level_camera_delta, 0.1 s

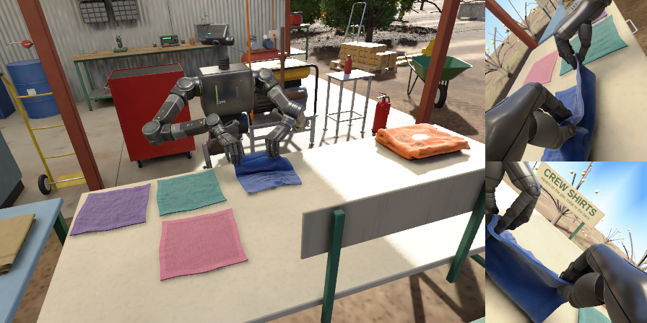R -58 620 1141, 24 88 -40, 45 -47 -76, 0, tips 15 40 124, 22 51 126, 3 48 126, -13 47 122, -28 49 109. L 92 618 1181, -12 99 -10, 76 15 63, 0, tips 14 -37 124, 21 -52 126, 4 -52 126, -13 -47 122, -28 -49 109. Base. Camera 1516, -3 48 88, 100 6 0

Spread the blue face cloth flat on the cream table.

R493517517499501500500t507542474i496474486m503487491r500500500l500500500 L498518520503505496499t508456474i497527486m501515492r500499500l500500500 B500500500
